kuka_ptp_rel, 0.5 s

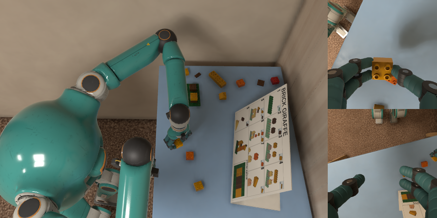R joints 128 52 -47 109 121 -115 7, 365 -75 354, 0 0 -100, 0 100 0, 55, tips 0 -37 145, 12 35 146, -12 35 146. L joints 106 78 -81 127 -88 79 113, 413 202 78, 0 0 -100, 76 65 0, 25, tips 0 21 144, 12 -21 146, -12 -21 146. Torso joints 387. Base. Camera 499 -334 1253, -13 50 -86, 97 22 -2

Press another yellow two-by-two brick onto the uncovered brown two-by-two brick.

R: GRIP(55.8)
L: PTP_REL {A1 -6.25, A2 17.71, A3 1.58, A4 -3.24, A5 3.00, A6 -2.65, A7 -30.50}
L: GRIP(10.5)
